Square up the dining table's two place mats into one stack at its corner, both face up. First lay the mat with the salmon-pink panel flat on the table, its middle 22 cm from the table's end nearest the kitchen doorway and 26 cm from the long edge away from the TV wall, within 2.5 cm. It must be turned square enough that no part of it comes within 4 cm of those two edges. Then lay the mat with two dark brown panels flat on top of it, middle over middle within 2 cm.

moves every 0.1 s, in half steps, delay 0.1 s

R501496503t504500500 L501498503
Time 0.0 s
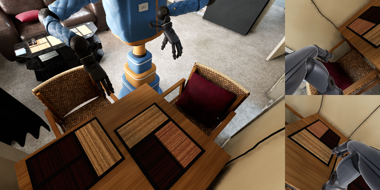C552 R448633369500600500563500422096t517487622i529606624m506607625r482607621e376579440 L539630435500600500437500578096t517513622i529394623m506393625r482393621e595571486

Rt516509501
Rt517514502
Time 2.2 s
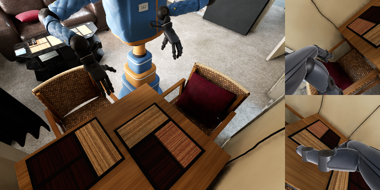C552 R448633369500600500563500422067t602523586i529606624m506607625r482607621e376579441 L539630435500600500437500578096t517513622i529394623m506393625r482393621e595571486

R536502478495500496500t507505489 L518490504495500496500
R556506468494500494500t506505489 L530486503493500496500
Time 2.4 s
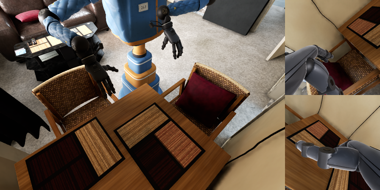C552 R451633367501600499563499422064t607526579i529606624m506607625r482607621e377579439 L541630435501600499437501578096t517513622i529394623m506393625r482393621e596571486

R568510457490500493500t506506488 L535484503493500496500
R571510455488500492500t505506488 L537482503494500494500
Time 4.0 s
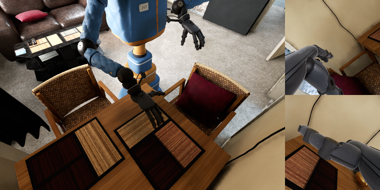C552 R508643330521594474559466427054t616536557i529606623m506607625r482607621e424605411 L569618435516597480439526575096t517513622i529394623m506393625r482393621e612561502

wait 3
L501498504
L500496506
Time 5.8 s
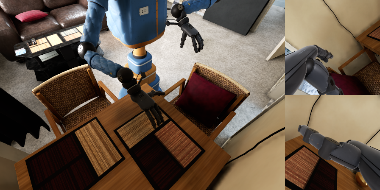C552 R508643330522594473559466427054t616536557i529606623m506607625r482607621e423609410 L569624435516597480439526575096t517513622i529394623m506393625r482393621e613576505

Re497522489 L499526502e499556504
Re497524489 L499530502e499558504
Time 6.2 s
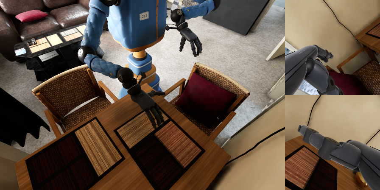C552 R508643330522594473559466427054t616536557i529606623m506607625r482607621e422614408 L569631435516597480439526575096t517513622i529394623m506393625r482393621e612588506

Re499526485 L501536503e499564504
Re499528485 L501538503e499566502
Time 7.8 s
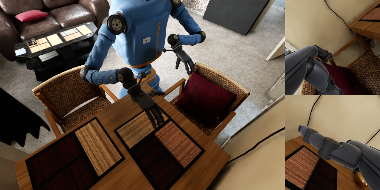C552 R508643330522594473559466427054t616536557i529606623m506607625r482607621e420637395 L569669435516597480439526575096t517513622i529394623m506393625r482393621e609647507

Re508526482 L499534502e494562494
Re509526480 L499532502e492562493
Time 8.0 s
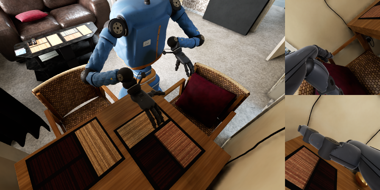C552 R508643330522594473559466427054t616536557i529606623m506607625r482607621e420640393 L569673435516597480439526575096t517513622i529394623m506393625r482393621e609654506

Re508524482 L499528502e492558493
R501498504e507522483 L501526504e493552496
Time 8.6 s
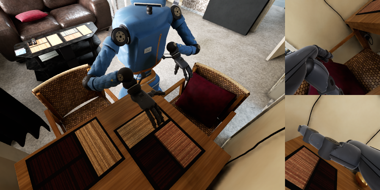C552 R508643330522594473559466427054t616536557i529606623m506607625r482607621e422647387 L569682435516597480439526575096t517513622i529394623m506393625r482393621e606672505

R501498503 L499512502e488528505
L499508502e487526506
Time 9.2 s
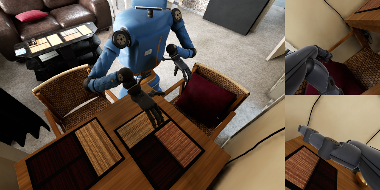C552 R508643330522594473559466427054t616536557i529606623m506607625r482607621e423649386 L569685435516597480439526575096t517513622i529394623m506393625r482393621e601681507

hold
R502502501
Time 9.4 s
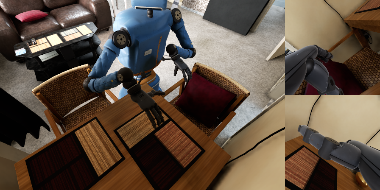C552 R508643330522594473559466427054t616536557i529606623m506607625r482607621e423648386 L569685435516597480439526575096t517513622i529394623m506393625r482393621e601681507

R511514487498500499500
R522528471
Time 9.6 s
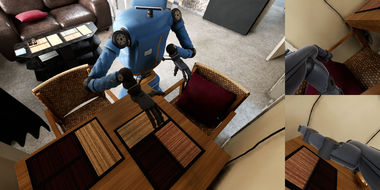C552 R508643329522594473559466427054t616536557i529606623m506607625r482607621e423649386 L569685435516597480439526575096t517513622i529394623m506393625r482393621e601681507

R533542456499502497500
R539552443497502497500
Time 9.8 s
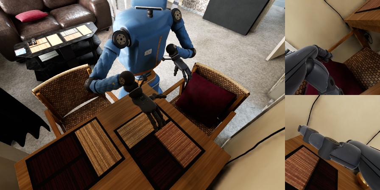C552 R510647326522594473559465427054t616536557i529606623m506607625r482607621e425651385 L569685435516597480439526575096t517513622i529394623m506393625r482393621e601681507

R543556438494502498500 L501498503
R543556436494502498500
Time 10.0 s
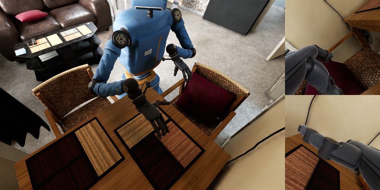C552 R515653319523593472558464427054t616536557i529606623m506607625r482607621e430654385 L569685435516597480439526575096t517513622i529394623m506393625r482393621e601681507

R543556436495502496500
R543558438495502496500
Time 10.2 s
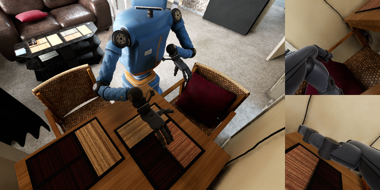C552 R519659312523593470557463427054t616536557i529606623m506607625r482607621e436657384 L569685435516597480439526575096t517513622i529394623m506393625r482393621e601681507

R543558438495502496500
R543556438495502496500
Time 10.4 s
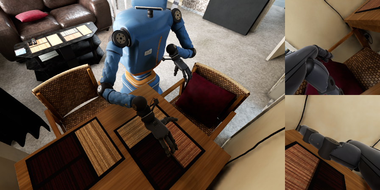C552 R524666304524592469556461427054t616536557i529606623m506607625r482607621e443659383 L569685435516597480439526575096t517513622i529394623m506393625r482393621e601681507

R542556440
R540556446496502499500
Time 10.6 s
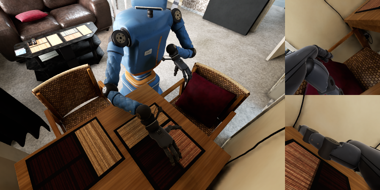C552 R529673297525591468555459427054t616536557i529606623m506607625r482607621e450660383 L569685435517597480439526575096t517513622i529394623m506393625r482393621e601681507

R536552453
R531550462
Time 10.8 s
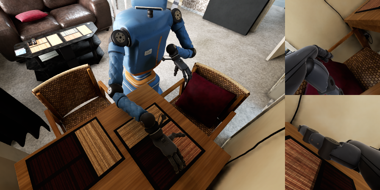C552 R534679291525591467555459427054t616536557i529606623m506607625r482607621e458659382 L569685435516597480439526575096t517513622i529394623m506393625r482393621e601681507

R522542476
R512534487
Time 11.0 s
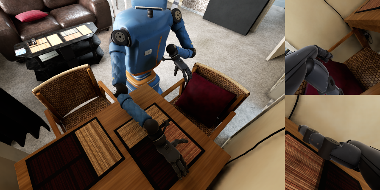C552 R537685286525591467555458427054t616536557i529606623m506607625r482607621e465657381 L569685435516597480439526575096t517513622i529394623m506393625r482393621e601681507

R506528495498500499500
R499526502
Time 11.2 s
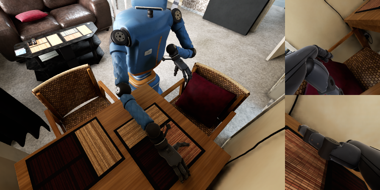C552 R539690284525591467555458427054t616536557i529606623m506607625r482607621e469656381 L569685435516597480439526575096t517513622i529394623m506393625r482393621e601681507

R499520504
R498518506
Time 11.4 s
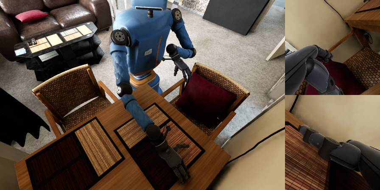C552 R539692283526590466554457428054t616536557i529606623m506608624r482607621e470656381 L569685435516597480439526575096t517513622i529394623m506393625r482393621e601681507

R498516506m500497501
Ri500497501m500494502
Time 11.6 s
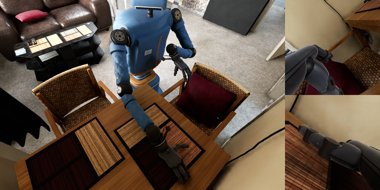C552 R539693283526590465554456428055t616536557i529607623m506609624r482607621e470657381 L569685435516597480439526575096t517513622i529394623m506393625r482393621e601681507

Ri500496501m500492502
Ri499495502m500490503
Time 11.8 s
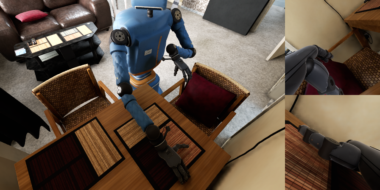C552 R539693283527589464554455429056t616536557i529608623m506609624r482607621e470657381 L569685435516597480439526575096t517513622i529394623m506393625r482393621e601681507

Ri499494502m500489503
R494508513
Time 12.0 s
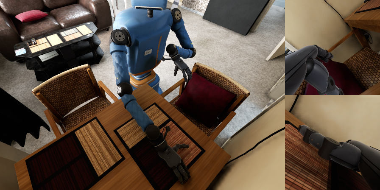C552 R539693283527589464554455429055t616536557i529607623m506609624r482607621e470657381 L569685435516597480439526575096t517513622i529394623m506393625r482393621e601681507

R489504522i499494502m500489502
R478502535i499494502m500488501
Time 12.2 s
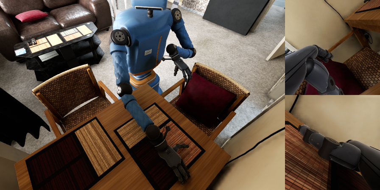C552 R539693284527589464554455429054t616536557i529605624m506608625r482607621e469657382 L569686435516597480439526575096t517513622i529394623m506393625r482393621e601681507

R470502547507500504500i499494502m500490501
R466504554507498504500i500496501m500492500
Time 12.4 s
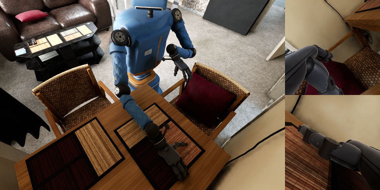C552 R538692287527590464554456428052t616536557i529604624m506605625r482607621e465661383 L569686435516597480439526575096t517513622i529394623m506393625r482393621e601681507

R465504556i500500499m500496500
R463506556507500504500i501505498m500499499
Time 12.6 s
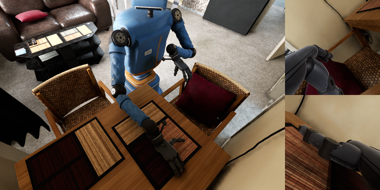C552 R534692292526590465555457428050t616536557i529602625m506603625r482607621e458664385 L569685435516597480439526575096t517513622i529394623m506393625r482393621e601681507

R463506556507500504500i501509496m500504499
R465504556505498504500i501507497m500506499
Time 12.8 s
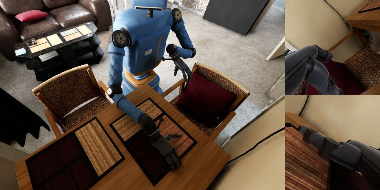C552 R531692298526591466555458428050t616536557i529603625m506604625r482607621e452667387 L569685435516597480439526575096t517513622i529394623m506393625r482393621e601681507

R467502552505498504500i501506497m500506500
R474500542i501506497m500503501
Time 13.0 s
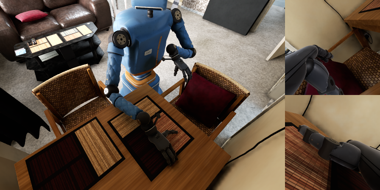C552 R527692304525591467556459428055t616536557i529607623m506608624r482607621e446669390 L569685435516597480439526575096t517513622i529394623m506393625r482393621e601681507

R481500532503500503500m500499502
R488500519m500494502r500498501
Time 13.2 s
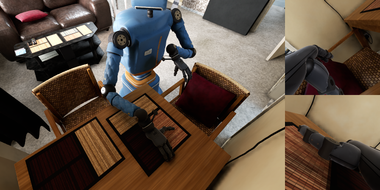C552 R524692308525592468556460428057t616536557i529608622m506612624r482608621e441670392 L569685435516597480439526575096t517513622i529394623m506393625r482393621e601681507

Rm500489501r500497501
R499500504i500501500m500489501r500496501
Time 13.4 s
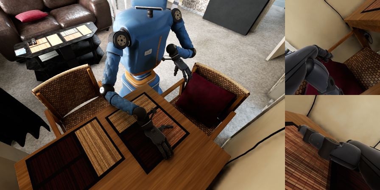C552 R523692310524592469557461428058t616536557i529609622m506612625r482608621e439671393 L569685435516597480439526575096t517513622i529394623m506393625r482393621e601681507

Ri500498501m500489501r500496501
Ri500497501m500489501
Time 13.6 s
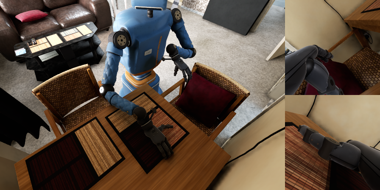C552 R523692310524592469557460428056t616536557i529609622m506608624r482606621e439670393 L569685435516597480439526575096t517513622i529394623m506393625r482393621e601681507

Rm500489501r500499500
Rm500489501r500501499
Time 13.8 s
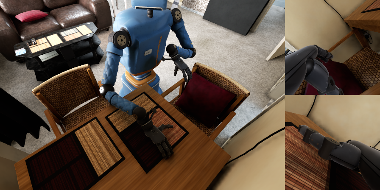C552 R523692310524592468557460428054t616536557i529607623m506606624r482605622e439670393 L569685435516597480439526575096t517513622i529394623m506393625r482393621e601681507

Rm500491502r500503499
R499500504i500499500m500492502
R502488501m500494502r500501500
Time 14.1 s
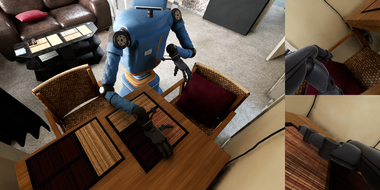C552 R523692310524592468557460428053t616536557i529606623m506605624r482606621e439670393 L569685435516597480439526575096t517513622i529394623m506393625r482393621e601681507

R499474496i500499501m500496502
R480464490i500498501m500501501e488476484
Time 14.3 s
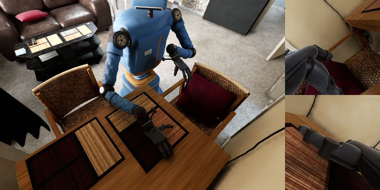C552 R523691310524592469557461428051t616536557i529605623m506602626r482607621e440670392 L569686435516597480439526575096t517513622i529394623m506393625r482393621e601681507

R456460486500502500500i500499501m500505499
R429472486500506500500i500501499m500505498
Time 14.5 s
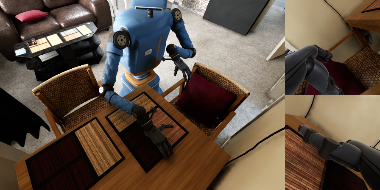C552 R521687308524592469557461427050t616536557i529605624m506602627r482607621e438668391 L569686435516597480439526575096t517513622i529394623m506393625r482393621e601681507

R408486485498508499500 L499498502
R400490485499506497500m500502499
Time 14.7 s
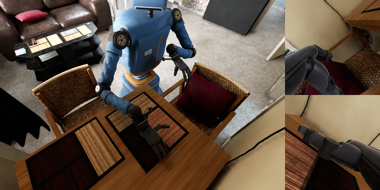C552 R514685307523592469555461426052t616536557i529604624m506605625r482607621e433665391 L569685435516597480439526575096t517513622i529394623m506393625r482393621e601681507

R400490485501506498500
R402490486498506499500
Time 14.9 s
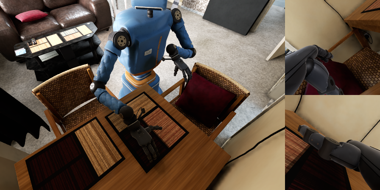C552 R502684305523592468553460425051t616536557i529602625m506607625r482607621e424662393 L569685435516597480439526575096t517513622i529394623m506393625r482393621e601681507

R402490486498506499500
R400490485500508500500
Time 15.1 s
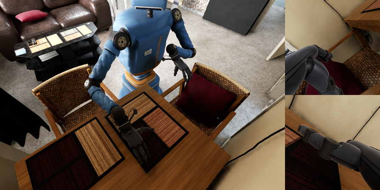C552 R491683303523592467551460424051t616536557i529602625m506607625r482607621e417658395 L569685435516597480439526575096t517513622i529394623m506393625r482393621e601681507

R400492483500508500500
R405496476497506501500
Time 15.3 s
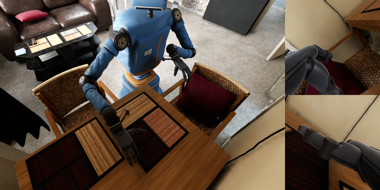C552 R480682301522591466549459423051t616536557i529602625m506607625r482607621e410653397 L569685435516597480439526575096t517513622i529394623m506393625r482393621e601681507

R409498469497506501500
R413502458500506500500
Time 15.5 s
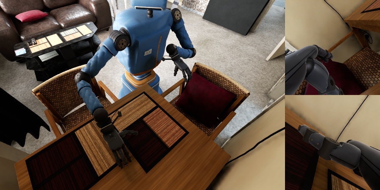C552 R469682298521591465547459422051t616536557i529602625m506607625r482607621e406649398 L569685435516597480439526575096t517513622i529394623m506393625r482393621e601681507

R418506447498506499500
R423508444498506499500
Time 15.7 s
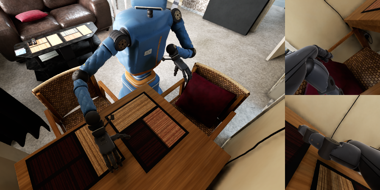C552 R459683293521591464545459421051t616536557i529602625m506607625r482607621e404645398 L569685435516597480439526575096t517513622i529394623m506393625r482393621e601681507

R430512448500506500500
R448514460
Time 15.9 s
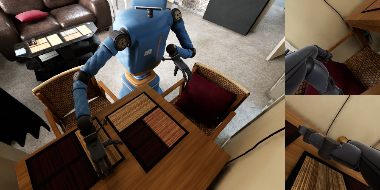C552 R451684286520591463543458420051t616536557i529602625m506607625r482607621e407647396 L569686435516597480439526575096t517513622i529394623m506393625r482393621e601681507

R468520475497502501500
R484526491497502501500
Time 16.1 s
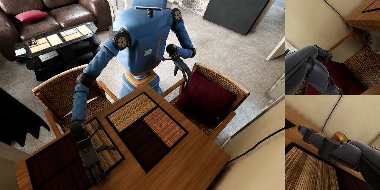C552 R444686281520591463542458419051t616536557i529602625m506607624r482607621e412649393 L569686435516597480439526575096t517513622i529394623m506393625r482393621e601681507

R494528500
R499522502
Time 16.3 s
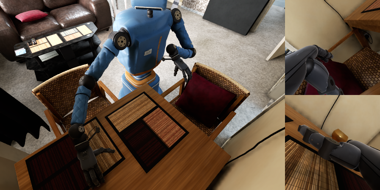C552 R442689279520591463541458419051t616536557i529602625m506607624r482607621e415651392 L569686435516597480439526575096t517513622i529394623m506393625r482393621e601681507

R501514503
R501508504i501507498
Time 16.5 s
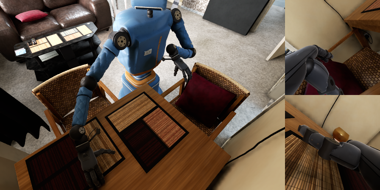C552 R442692279520590462541457420052t616536557i529602625m506607624r482607621e416652392 L569685435516597480439526575096t517513622i529394623m506393625r482393621e601681507

hold
Ri501506497
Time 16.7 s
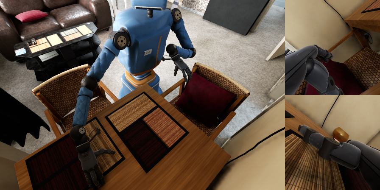C552 R442692279520590462541457420053t616536557i529605624m506608624r482607621e417653392 L569685435516597480439526575096t517513622i529394623m506393625r482393621e601681507

Ri501506497m500498501
R498502506m500497501
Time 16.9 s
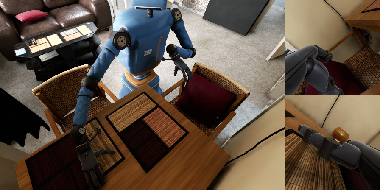C552 R442693279520590461541457420055t616536557i529608623m506608624r482607621e417653392 L569686435516597480439526575096t517513622i529394623m506393625r482393621e601681507

R493502515m500495502
R483502526i500501500m500494502
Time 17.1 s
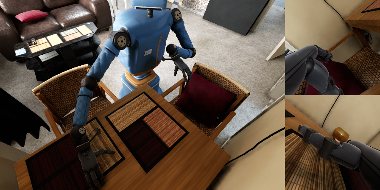C552 R442693279520590461541457420056t616536557i529609622m506609624r482607621e417653392 L569686435516597480439526575096t517513622i529394623m506393625r482393621e601681507

R468502542i500498501m500491502
R458502554m500489502
